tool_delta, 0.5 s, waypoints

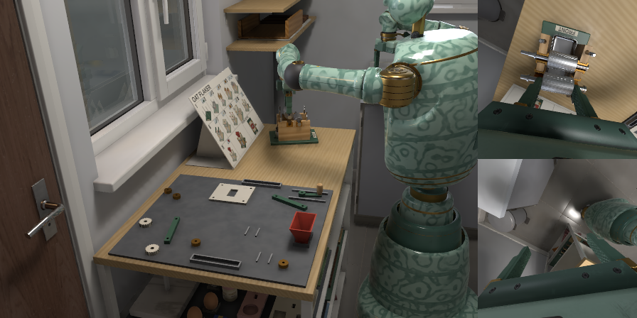R 617 563 2069, -1 100 0, 45 0 -89, 110. L 165 637 1807, 0 100 0, 0 0 -100, 58. Base. Camera 772, -2 43 90, 100 5 0

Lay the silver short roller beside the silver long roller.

R500500500 L501501511500500500490 B500500500
